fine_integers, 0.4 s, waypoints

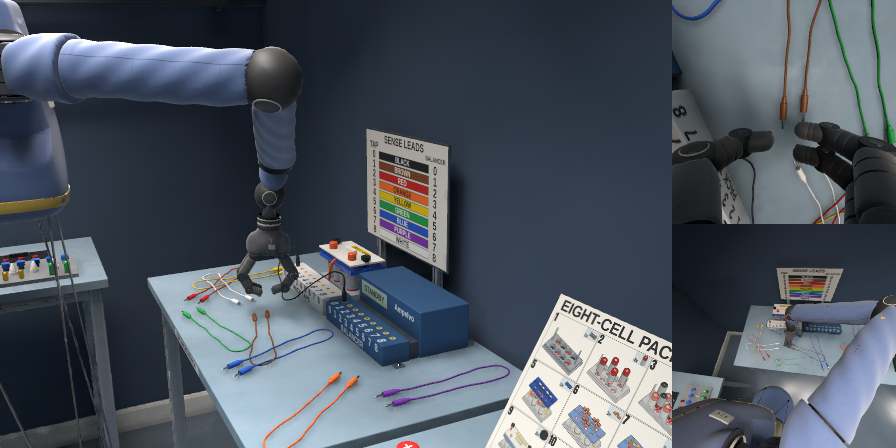R 620 -195 59, -7 6 -100, -96 27 8, 22, tips 0 -23 158, 15 21 160, -15 22 160. Base. Camera 89 -1854 690, 39 89 -25, 91 -41 -2
61974,-19528,5899,18758,-24930,-1308,2234,0,-2318,15833,1517,2143,16015,-1517,2189,16016,0,0,0

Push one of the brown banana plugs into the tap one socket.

60778,-22373,2476,18497,-24282,-2419,2235,0,-2318,15835,1517,2127,16004,-1517,2166,15967,0,-2,1
